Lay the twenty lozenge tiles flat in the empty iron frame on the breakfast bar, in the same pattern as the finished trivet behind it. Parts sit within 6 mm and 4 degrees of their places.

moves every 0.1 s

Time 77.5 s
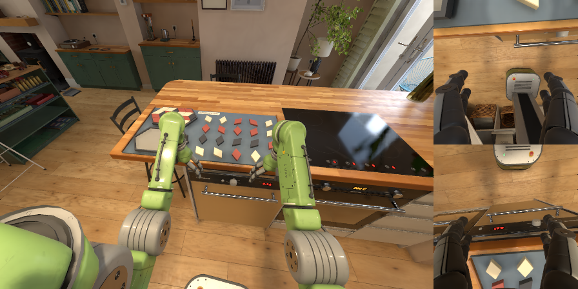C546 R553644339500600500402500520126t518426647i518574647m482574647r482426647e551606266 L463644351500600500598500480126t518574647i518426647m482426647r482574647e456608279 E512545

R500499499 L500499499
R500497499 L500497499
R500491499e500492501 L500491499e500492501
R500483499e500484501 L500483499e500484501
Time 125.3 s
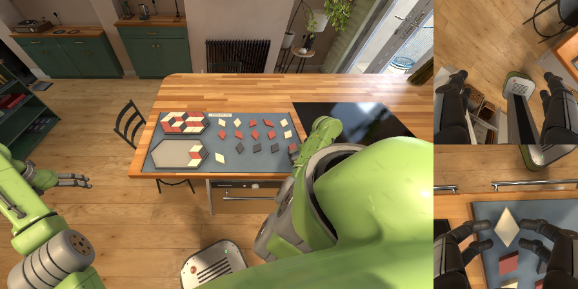C554 R603676352500600499400500501041t518471631i518528631m482528631r482472631e559623289 L363643297500600500575500567126t518574647i518426647m482426647r482574647e417604248 E475553

R499511500t500506500i500495500m500495500r500505500
Ri500495500m500495500r500505500
R500499499i500495500m500495500r500505500
Rt500502500i500495500m500495500r500505500
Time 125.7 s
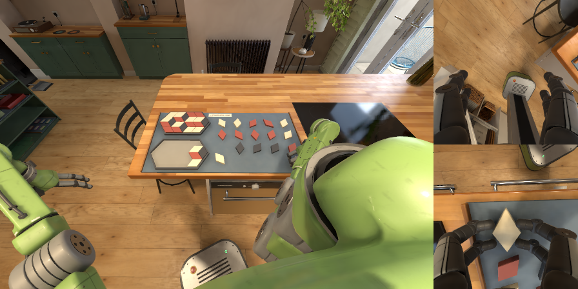C554 R603678352500600500400500501031t518476631i518523631m482522631r482477630e559624289 L363643297500600500575500567126t518574647i518426647m482426647r482574647e417604248 E475553

Rt500502500i500495500m500495500r500505500
Rt500503499i500495500m500495500r500505500
Rt500504500i500500499m500500499r500501500
Rt500501500i500500499m500500499r500500499
Rt500501499i500496498m500496498r500504498
Rt500503498i500492497m500492497r500507497
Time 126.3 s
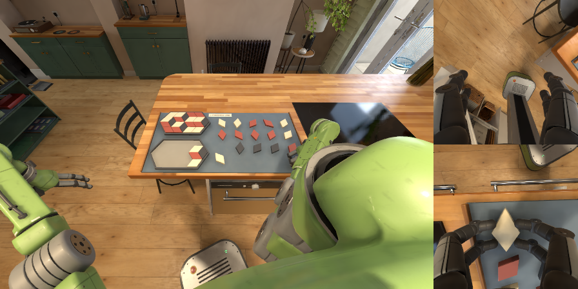C554 R603678352500600500400500501027t518478631i518521631m482521631r482479631e559624289 L363643297500600500575500567126t518574647i518426647m482426647r482574647e417604248 E475553

R500497499
R500494499
R500489499
R498486499
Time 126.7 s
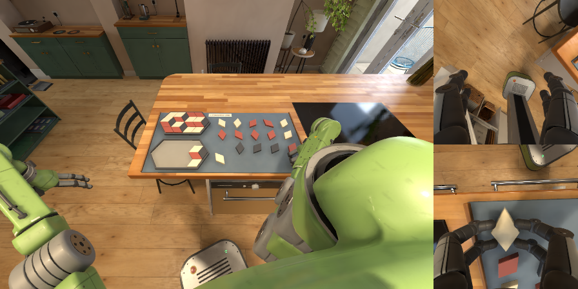C554 R603676352500600500400500501027t518478631i518521631m482520631r482478631e559623289 L363643297500600500575500567126t518574647i518426647m482426647r482574647e417604248 E475553

R488482499500503500500
R474481498500506500500t500504498i500492497m500492497r500509497
R460483498500509500500t500505497i500491496m500491496r500510496
R449488498500511500500i500490496m500490496
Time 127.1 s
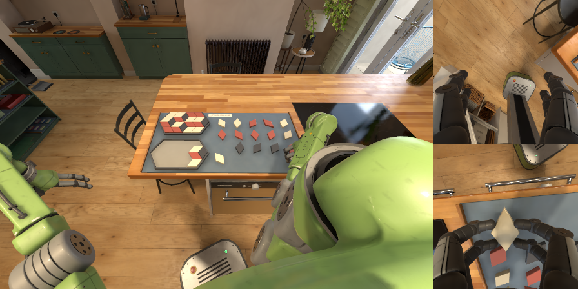C554 R592668351500600500400500509027t518478631i518520631m482520631r482478631e553622286 L362643297500600500575500567126t518574647i518426647m482426647r482574647e417604248 E475553

R444492499500511500500
R444495499500511501500
R445497499500511501500
R445500498499512501500
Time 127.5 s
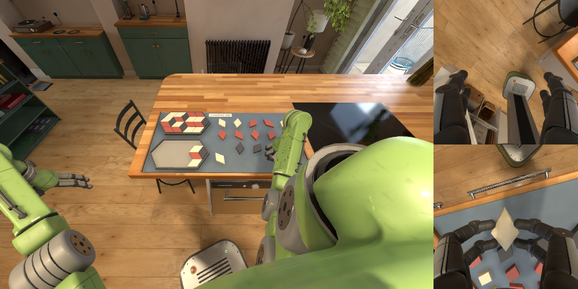C554 R569666352501600500403501526027t518477631i518520631m482520631r482478631e545624281 L363643297500600500575500567126t518574647i518426647m482426647r482574647e417604248 E475553

R445501498499512501500
R444500499500511501500
R444500499500511501500
R444500498500511501500
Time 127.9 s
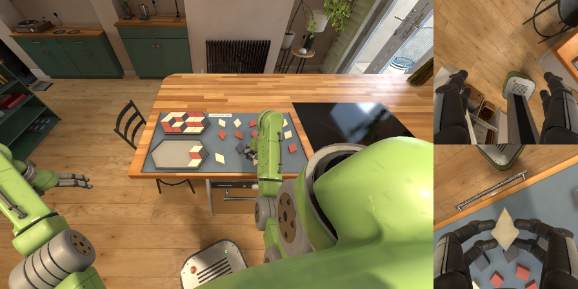C554 R544666351501600500409501542027t518477631i518520631m482520631r482478631e540627278 L363643297500600500575500567126t518574647i518426647m482426647r482574647e417604248 E475553

R445499499500511501500
R445500499500512501500
R445500499500512501500
R445499499500511502500
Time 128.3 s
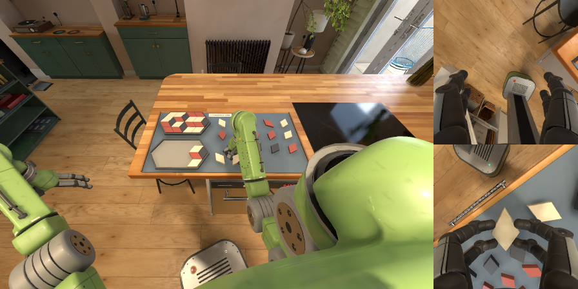C554 R520666351501600500418501557027t518477631i518520631m482520631r482478631e535629280 L363643297500600500575500567126t518574647i518426647m482426647r482574647e417604248 E475553

R445499499500511502500
R445499499501511501500
R445499499501511501500
R445499499500511501500
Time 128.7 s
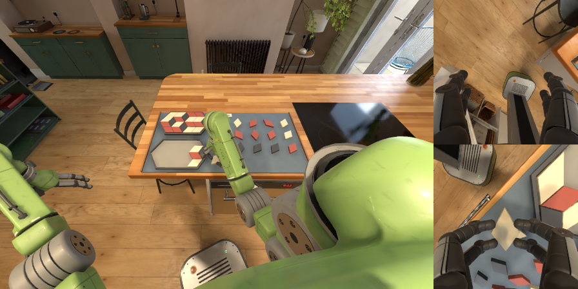C554 R496666350501600500429500570027t518477631i518520631m482520631r482478631e527631285 L363643297500600500575500567126t518574647i518426647m482426647r482574647e417604248 E475553

R445500499500512501500
R445501499500512501500
R445503499500511501500
R447504499500510501500
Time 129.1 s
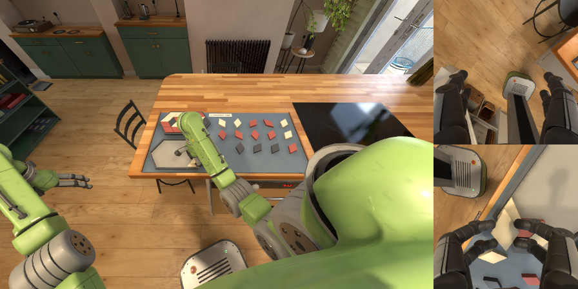C554 R472667350501600499442501581027t518477631i518520631m482520631r482478631e515631292 L363643297500600500575500567126t518574647i518426647m482426647r482574647e418604248 E475553

R460505499501509501500
R474505499501507501500
R488503499i500491497r500511495
R497500499500501501500
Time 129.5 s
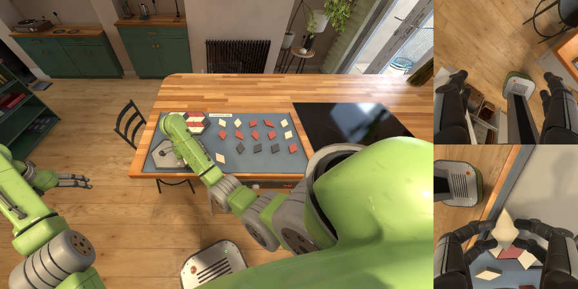C554 R459670350501600500450501587027t518477631i518520631m482520631r482478631e508631295 L363643297500600500575500567126t518574647i518426647m482426647r482574647e418604248 E475553

R501499500
R501499500500500501500
hold
hold
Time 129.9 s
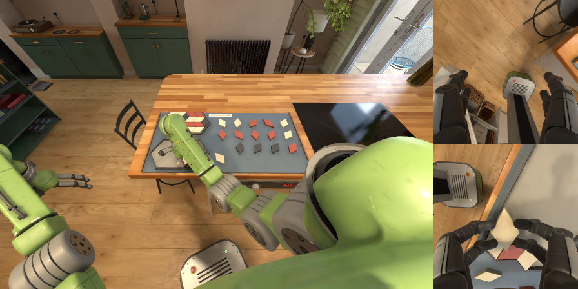C554 R459670350500600500451500587027t518478631i518520631m482520631r482478631e508631295 L363643297500600500575500567126t518574647i518426647m482426647r482574647e418604248 E475553

R501502500500501500500e499507502
R501506501e499507503
R501506501
R502504500
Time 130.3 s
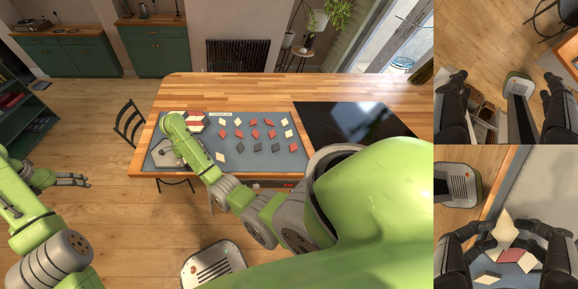C554 R459670350500600500451500587027t518478631i518520631m482520631r482478631e508631296 L363641297500600500575500567126t518574647i518426647m482426647r482574647e418602248 E475553

R503504498
R503503498
R502501498
hold
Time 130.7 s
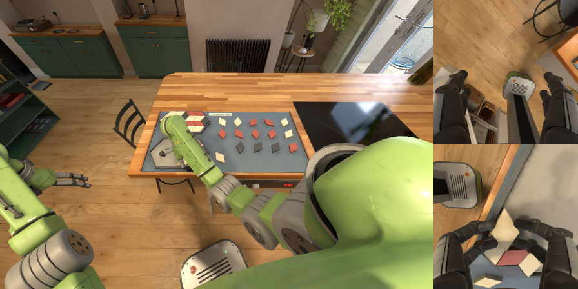C554 R459672350500600500451500587027t518478631i518520631m482520631r482478631e508632295 L363641297500600500575500567126t518574647i518426647m482426647r482574647e418602248 E475553

hold
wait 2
Rt500503499i500495499m500495498r500505498
R501498499t500499500i500499500m500499500r500501500
R501497499i500501500m500501500r500499500
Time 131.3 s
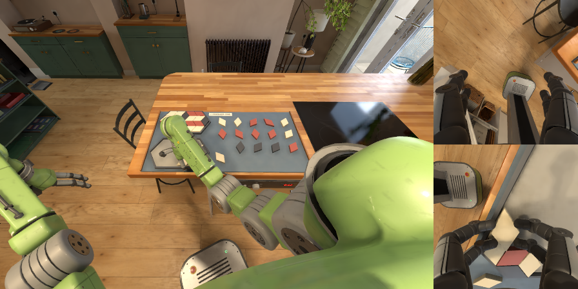C554 R459671350500600500451500587027t518478631i518520631m482520632r482478631e508632295 L363641297500600500575500567126t518574647i518426647m482426647r482574647e418602248 E475553

R502496499t500498500i500502500m500502500r500498500
R502491500t500497500i500503500m500503500r500497500
R503487500t500493500i500508500m500509500r500493500
R512487501500499500500t500493499i500509499m500510499r500492499
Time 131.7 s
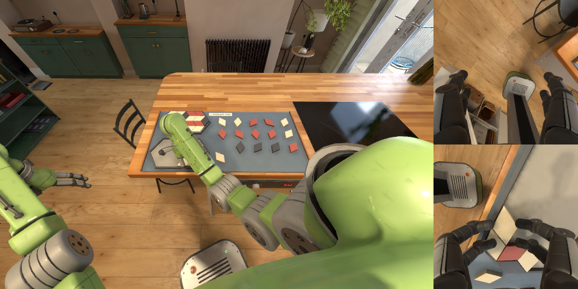C554 R459668350500600500451500587034t518474631i518524632m482524632r482475631e508631296 L363641297500600500575500567126t518574647i518426647m482426647r482574647e418602248 E475553

R525489503500498500500t500495500m500508499
R539492506500496500500m500504499
R548494508500495500500
R552497508500495500500
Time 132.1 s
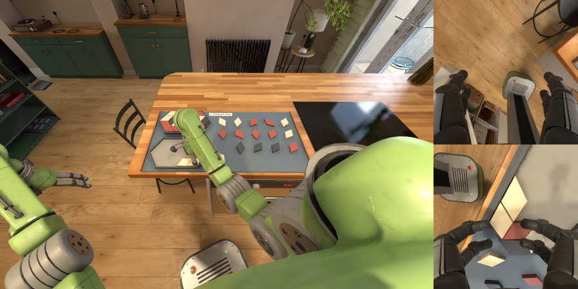C554 R474664353500600500447500585046t518469631i518531631m482531631r482469630e516630294 L363641297500600500575500567126t518574647i518426647m482426647r482574647e418602248 E475553

R553498508500496500500
R552499508500496499500
R552500508500495499500
R551500508500495499500
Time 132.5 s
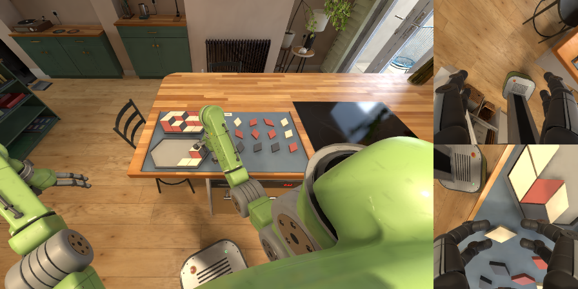C554 R496664356499600500441499581046t518469631i518531631m482531631r482469630e526630291 L363641297500600500575500567126t518574647i518426647m482426647r482574647e417602248 E475553

R551500508500495499500
R552500508500495499500
R552499508500496499500
R552500508500496499500
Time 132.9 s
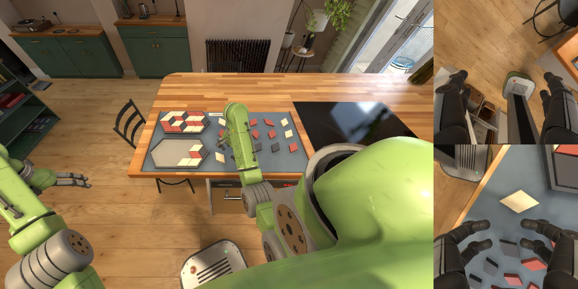C554 R519664360499600500435500576046t518469631i518531631m482531631r482469630e533629289 L363641297500600500575500567126t518574647i518426647m482426647r482574647e417602248 E475553

R551500509500495499500
R551500508500495500500
R552499508500496500500
R551499508500496499500
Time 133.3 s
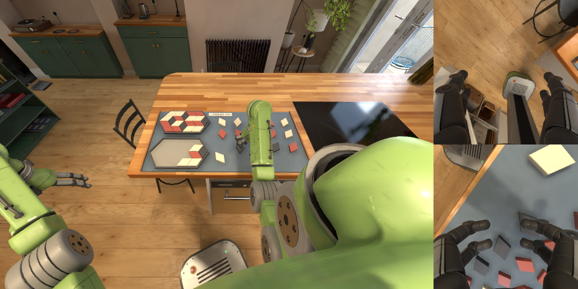C554 R541664364499600499430499572046t518469631i518531631m482531631r482469630e540627292 L363641297500600500575500567126t518574647i518426647m482426647r482574647e417602248 E475553

R551499508500495499500
R551499508501495499500
R552499508501495499500
R551500508500496499500
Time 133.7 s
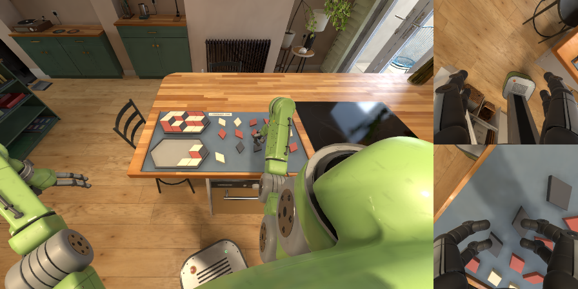C554 R563664368499600500425500566046t518469631i518531631m482531631r482469630e547625297 L363641297500600500575500567126t518574647i518426647m482426647r482574647e417602248 E475553

R550500508500496499500
R550501507501495499500
R550503507501495500500
R551507508501496500500
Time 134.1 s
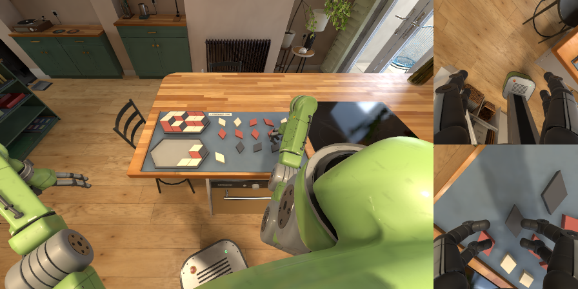C554 R585665372499600500420500561046t518469631i518531631m482531631r482469630e557622303 L363641297500600500575500567126t518574647i518426647m482426647r482574647e417602248 E475553

R549511507501496499500
R537513505500496499500
R523511504500497499500
R511507502
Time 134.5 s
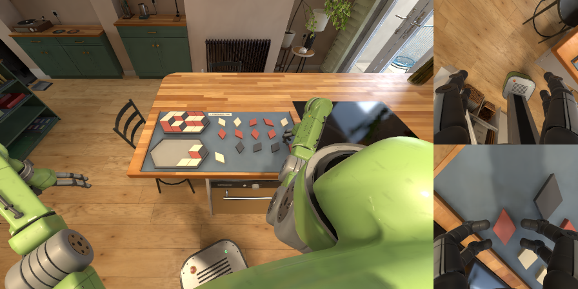C554 R601671375499600499417500556046t518469631i518531631m482531631r482469630e565620308 L362641297500600500575500567126t518574647i518426647m482426647r482574647e416602248 E475553

R503502499
R499500498501500499500
R499499499
hold
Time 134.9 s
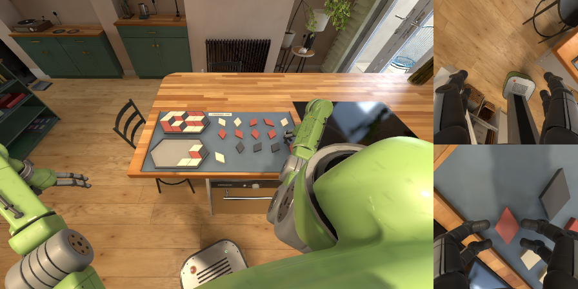C554 R603672375500600500417500556046t518469631i518531631m482531631r482469630e566620309 L363641297500600500575500567126t518574647i518426647m482426647r482574647e417602248 E475553

hold
hold
hold
R499498498
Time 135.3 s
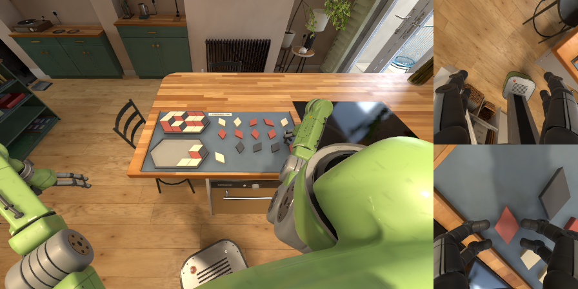C554 R603672375500600500417500556046t518469631i518531631m482531631r482469630e565620308 L363641297500600500575500567126t518574647i518426647m482426647r482574647e417602248 E475553

hold
hold
R499499499
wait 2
R500508499t500503500i500495500m500495500r500505500
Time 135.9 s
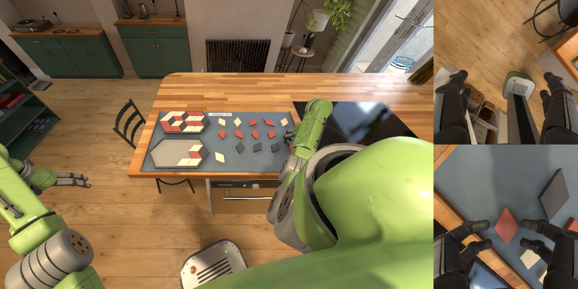C554 R602671375500600500417500556046t518469631i518531631m482531631r482469630e565620308 L363641297500600500575500567126t518574647i518426647m482426647r482574647e417602248 E475553

R499515500
R499511500i500495500m500495500
R500503499t500505500i500495500m500495500r500505500
Ri500495500m500495500r500505500
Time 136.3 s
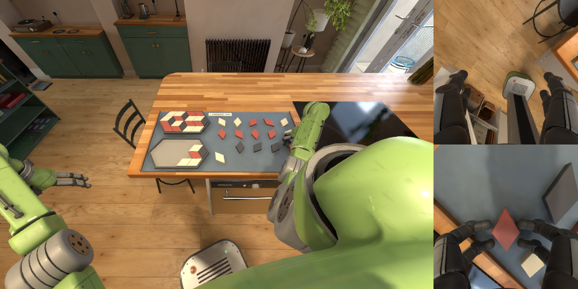C554 R602676375500600500417500556037t518472631i518525630m482526631r482474630e565622308 L363641297500600500575500567126t518574647i518426647m482426647r482574647e417602248 E475553

Ri500495500m500495500r500505500
Rt500503500i500495500m500495500r500505500
Rt500503500i500495500m500495500r500505500
Rt500503500i500495500m500495500r500505500
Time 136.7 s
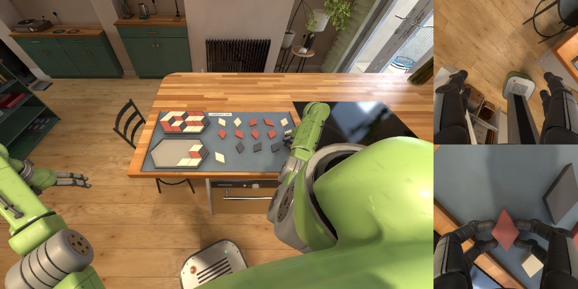C554 R603676375500600500417500556027t518477631i518521631m482521631r482479631e565622308 L363641297500600500575500567126t518574647i518426647m482426647r482574647e417602248 E475553

Rt500504500i500500499m500500499r500500499
Rt500501498i500497498m500497498r500503498
Rt500503498i500493497m500493497r500507497
R499497499t500503497i500491496m500491496r500508497
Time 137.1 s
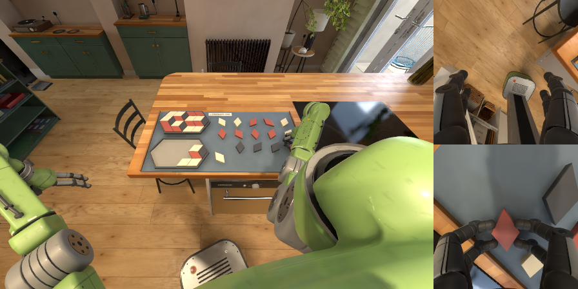C554 R602676375500600500417500556027t518478631i518520631m482521631r482479631e565622308 L363641297500600500575500567126t518574647i518426647m482426647r482574647e417602248 E475553

R499494499
R500489499
R498485498500499500500r500509496
R488481499500494500500t501505498
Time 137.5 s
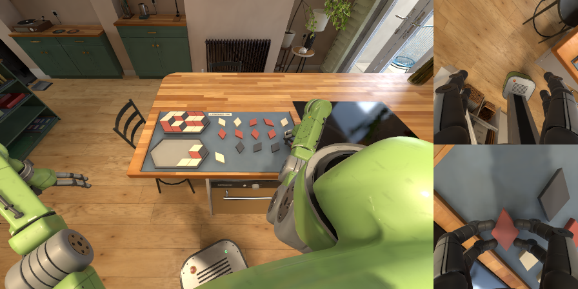C554 R601671375500600500416500554027t518477631i518520631m482520631r482478631e565621308 L363641297500600500575500567126t518574647i518426647m482426647r482574647e417602248 E475553

R474480500500489500500m500491496r500510496
R460483501500485500500i500491496
R449487502500482500500
R444492502500481501500r500511495
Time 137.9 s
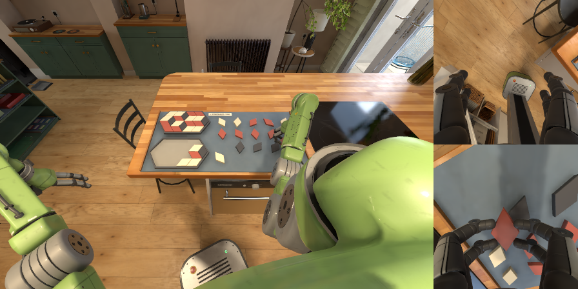C554 R583665376500600500406500533026t519478631i518520631m482520631r482478631e557621306 L363641297500600500575500567126t518574647i518426647m482426647r482574647e417602248 E475553

R443495502500481501500
R445497502500481500500
R445498502500481500500
R445499502499481501500
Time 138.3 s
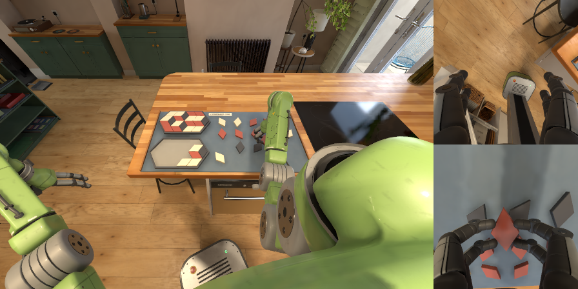C554 R559664378501600500400501504026t519478631i518520631m482520631r482478631e547622304 L363641297500600500575500567126t518574647i518426647m482426647r482574647e417602248 E475553

R445500502499481501500
R445499502500481501500
R445499502500481501500
R446499501500481501500
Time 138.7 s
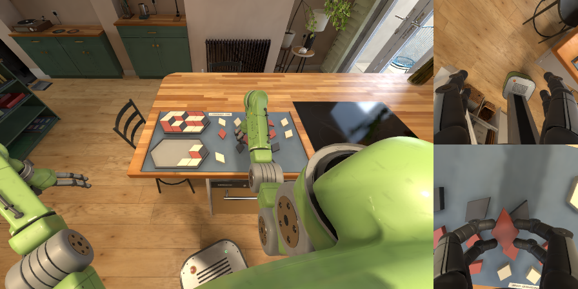C554 R535664379500600499403500476026t519478631i518520631m482520631r482478631e538621304 L363641297500600500575500567126t518574647i518426647m482426647r482574647e417602248 E475553

R445499501500481501500
R445499502500481501500
R446499502501481501500
R446498502501481501500
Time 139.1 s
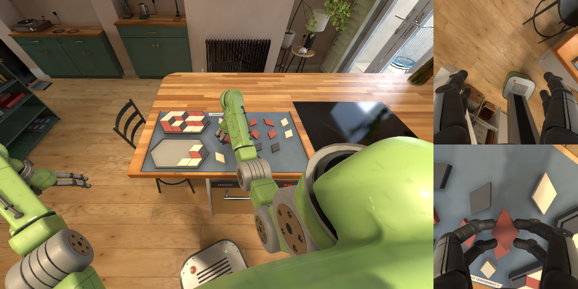C554 R511664380500600500414500449026t519478631i518520631m482520631r482478631e529620307 L363641297500600500575500567126t518574647i518426647m482426647r482574647e417602248 E475553

R446499502500482500500
R445500502500481500500
R446501502501481501500
R446503502501481501500
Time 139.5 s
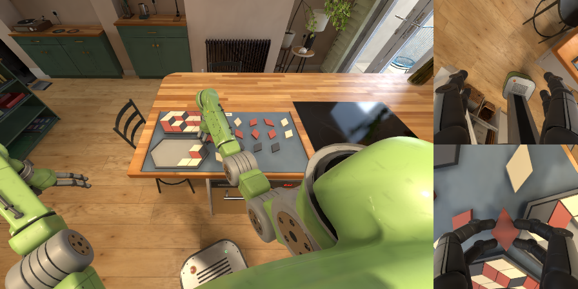C554 R487665381501600500432500427026t519478631i518520631m482520631r482478631e518617311 L363641297500600500575500567126t518574647i518426647m482426647r482574647e417602248 E475553

R448504502500482501500
R460505501500485501500
R475505500501489501500
R489503500501494501500
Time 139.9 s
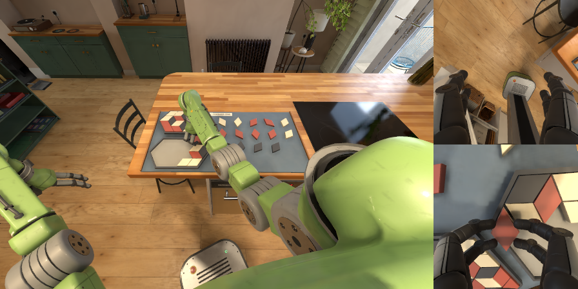C554 R471667382501600500449500414026t519478631i518520631m482520631r482478631e509613315 L363641297500600500575500567126t518574647i518426647m482426647r482574647e418602247 E475553

R498501500
hold
R502499499500500501500
R501499499t499504498i501492497m501491496r501511494
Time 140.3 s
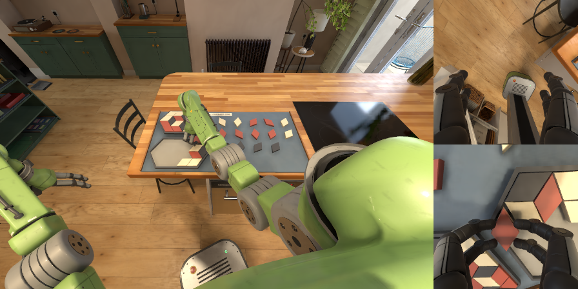C554 R470668382500600500449500414026t519478631i518520631m482520631r482478631e508613315 L363641297500600500575500567126t518574647i518426647m482426647r482574647e417602248 E475553

hold
hold
hold
R503499499i501491496m501491496r501511495
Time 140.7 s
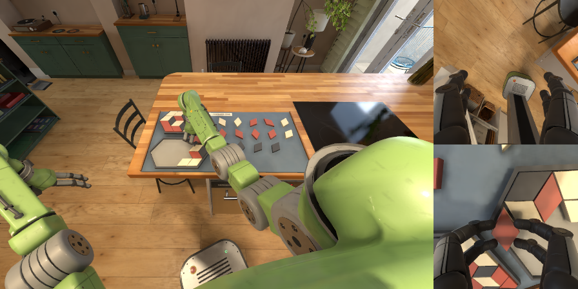C554 R470668382500600500449500414027t518478631i518520631m482520631r482478631e509613315 L363641297500600500575500567126t518574647i518426647m482426647r482574647e418602248 E475553

Ri501491496m501491495r501511495
Ri501491496m501491495r501511495
R502499499i501491496m501491495r501511495
Ri501491496m501490496r501511495
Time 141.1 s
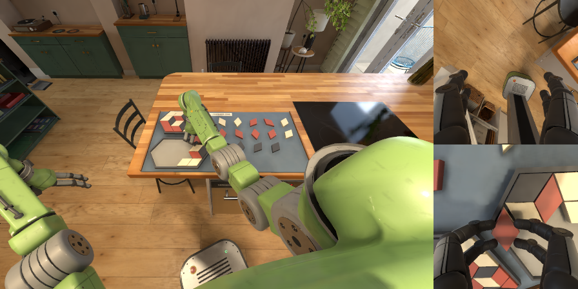C554 R471668382500600500449500414027t518478631i518520631m482521631r482478631e509613315 L363641297500600500575500567126t518574647i518426647m482426647r482574647e418602248 E475553

Ri501491496m501490496r501511495
R500500499i501491496m501490496r501511495
R499503499501502500500i501491496m501490495r501511495
R500505499501503500500i501491496m501490495r501511495
R501505499
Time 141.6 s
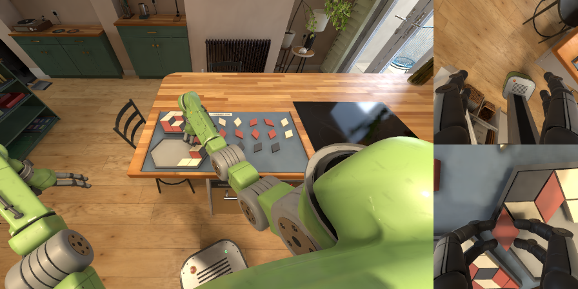C554 R471669382500600500447500415027t518478631i518520631m482520631r482478631e509614315 L363641297500600500575500567126t518574647i518426647m482426647r482574647e418602248 E475553

R502504499
R503502498
R504501497
R503501498
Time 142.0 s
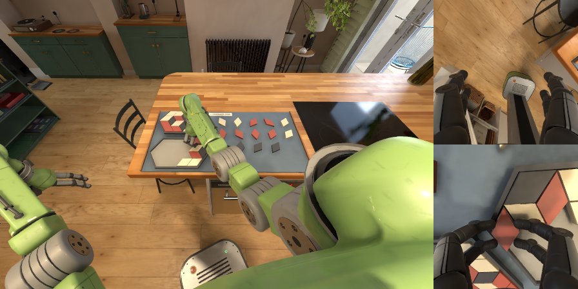C554 R471671382500600501447500415027t518478631i518520631m482520631r482478631e509615314 L363641297500600500575500567126t518574647i518426647m482426647r482574647e418602248 E475553

R502502498
hold
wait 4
Rt500502499i501495498m501495498r501506498
R501498499t500499500i500499500m500499500r500501500
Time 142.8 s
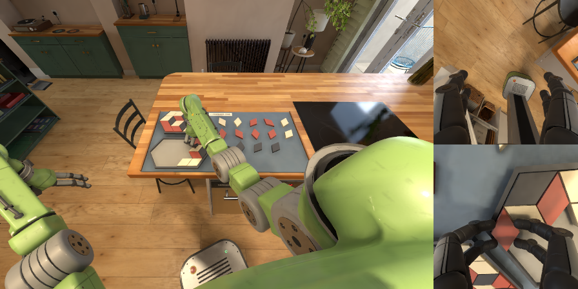C554 R471671381500600501447500415027t518477631i518520631m482520631r482478631e509615314 L363641297500600500575500567126t518574647i518426647m482426647r482574647e418602248 E475553

R501497499i500501500m500501500r500499500
R501496499t500498500i500502500m500502500r500498500
R502491499t500497500i500503500m500503500r500497500
R503486499500501500500t500493500i500509500m500508500r500493500
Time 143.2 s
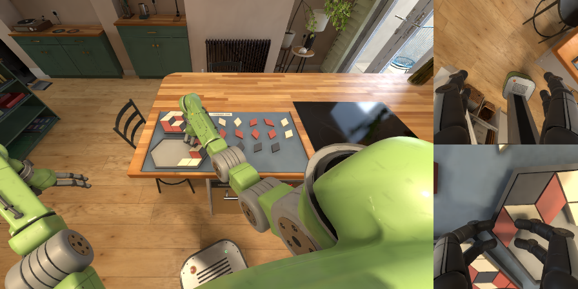C554 R471669381500600501447500415030t518476631i518522631m482522631r482477631e509615314 L363641297500600500575500567126t518574647i518426647m482426647r482574647e418602248 E475553

R512487502500504500500t500493500i500510500m500509500r500492500
R523490505500507500500
R535493509500509500500i500504499
R544494512500511500500m500502499
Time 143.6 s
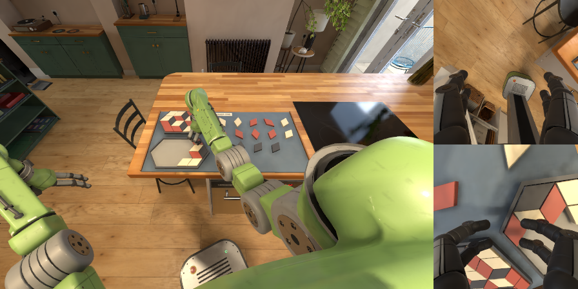C554 R480665384500600501439500421046t518469631i518531631m482530631r482469631e514615314 L363641297500600500575500567126t518574647i518426647m482426647r482574647e418602248 E475553

R548496513500512500500
R548498512499512500500e520496506 Le499501502
R548498512499512500500e520494507 Le499502502
R547499512500512499500
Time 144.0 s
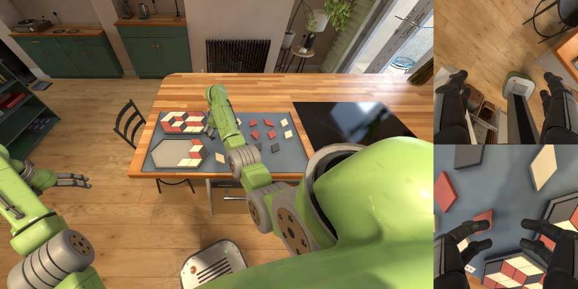C554 R500665390499600500426499433047t518468631i518531630m482531630r482469631e523615316 L363642297500600500575500567126t518574647i518426647m482426647r482574647e417604248 E475553

R547503511500512499500
R547504512500512500500
R547507512500512500500
R545510512500512499500
